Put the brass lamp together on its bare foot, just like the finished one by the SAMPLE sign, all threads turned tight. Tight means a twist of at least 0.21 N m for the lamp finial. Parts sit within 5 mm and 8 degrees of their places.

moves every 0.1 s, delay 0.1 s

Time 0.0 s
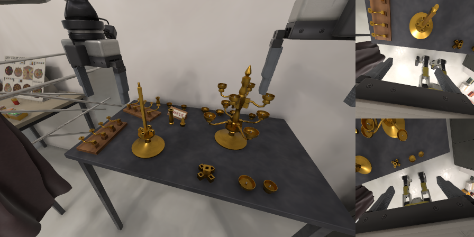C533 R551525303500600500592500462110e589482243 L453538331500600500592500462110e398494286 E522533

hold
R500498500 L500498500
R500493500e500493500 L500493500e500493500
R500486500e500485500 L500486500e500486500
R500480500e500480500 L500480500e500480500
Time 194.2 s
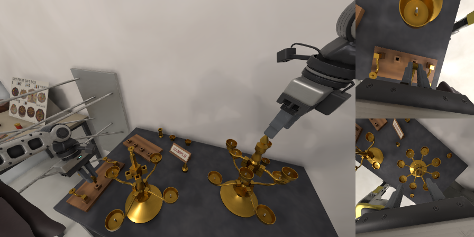C533 R558552315490598517586500551059e620524269 L417623330528596491467500406013e388554266 E489533

hold
L501498498
L507487490500497500500e491492493
L514474482500493500500e484485485
L521468474500487501500
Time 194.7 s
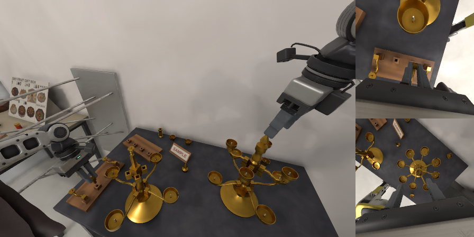C533 R558552315490598517586500551059e620524269 L420618326528596492471501404013e384551262 E489533

L525467469500483501500
L529466471499480500500
L532465475499478500500
L536465483499477501500
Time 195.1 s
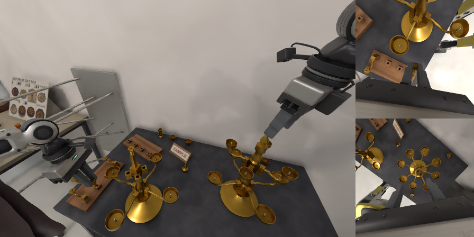C533 R558552315490598517586500551059e620524270 L430605315528596499496500400013e378546255 E489533

L538465491499478501500
L540467499499480500500e510485520
L540470504499482500500
L536475506499486500500
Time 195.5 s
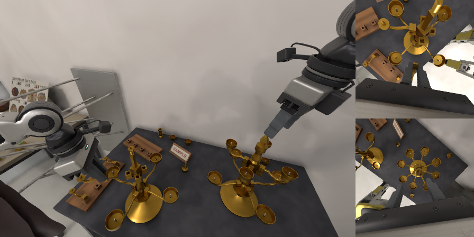C533 R558552315490598517586500551059e620524270 L447590312525597507528500404013e379541258 E489533

L531481507500490500500
L524492506500494500500
L517501504
L508503502
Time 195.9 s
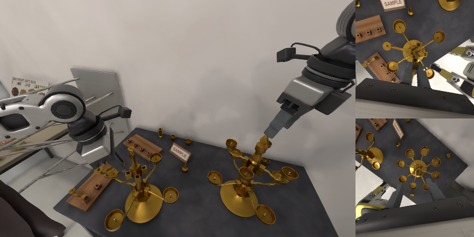C533 R557552315490598517586500551059e620524270 L460584314524597509540499408013e387537269 E489533

hold
hold
hold
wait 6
L501501500501500499500
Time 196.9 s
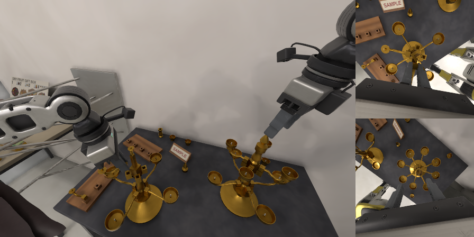C533 R558552315490598517586500551059e620524270 L461585315524597510540499408013e388538269 E489533

L501503500502500497500
L500504499502500496500
L500504499501500497500
L500505500
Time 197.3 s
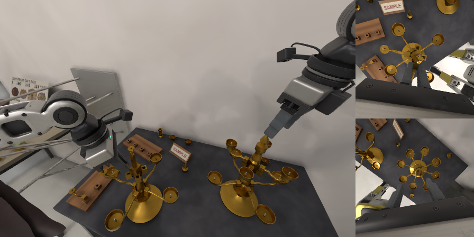C533 R558552315490598517586500551059e620524270 L461586314528595512540500408013e386539267 E489533

L500506500
L500506500
L501506500499501501500
L501505500499501502500
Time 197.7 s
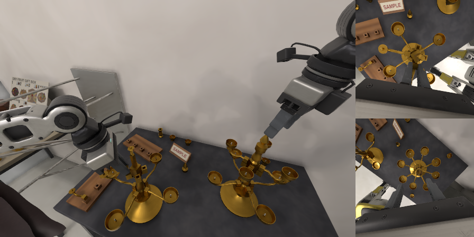C533 R558552315490598517586500551059e620524270 L461589314528595512540499408013e386540267 E489533

L501505500
L501505500500500501500
L501504500
hold
